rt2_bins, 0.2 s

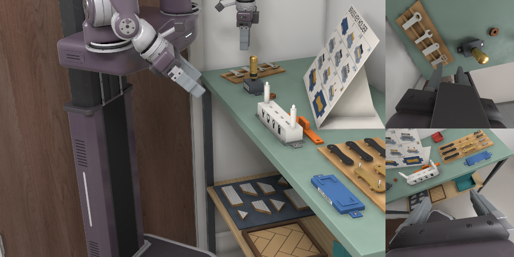R 327 -209 228, 58 40 -71, 54 -84 -3, 94. L 191 391 137, -1 -2 -100, 31 -95 1, 36. Base. Camera 976 -1381 737, -45 79 -43, 88 48 -4

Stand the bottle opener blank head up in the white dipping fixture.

0 128 128 128 128 128 128 0 124 130 124 130 135 113 158 128 128 128
